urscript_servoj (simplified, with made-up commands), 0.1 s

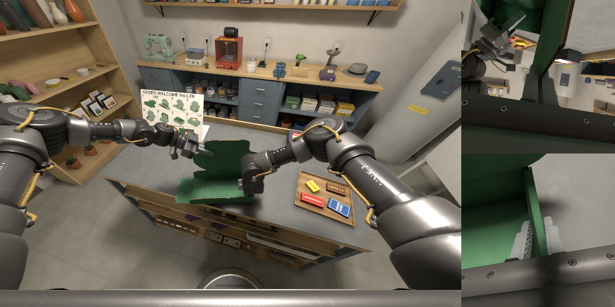R joints 82 4 -126 95 -60 -44 0, 546 -94 38, 55 -7 -83, 3 -99 10, 20. L joints 92 33 -125 84 -2 32 73, 601 90 204, 4 -85 -53, 100 4 2, 3. Torso joints 827. Base. Head 0 47. Camera 128 1 703, 68 0 -73, 0 -100 0
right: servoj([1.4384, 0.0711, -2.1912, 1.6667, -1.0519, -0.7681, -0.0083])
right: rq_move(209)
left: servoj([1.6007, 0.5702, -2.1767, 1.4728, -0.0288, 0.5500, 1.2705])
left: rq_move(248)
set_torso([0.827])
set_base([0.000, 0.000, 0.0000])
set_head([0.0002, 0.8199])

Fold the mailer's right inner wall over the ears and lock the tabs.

right: servoj([1.4325, 0.0745, -2.1904, 1.6567, -1.0435, -0.7714, -0.0163])
right: rq_move(229)
left: servoj([1.5953, 0.5621, -2.1748, 1.4578, -0.0311, 0.5741, 1.2785])
left: rq_move(255)
set_torso([0.826])
set_base([0.000, 0.000, 0.0007])
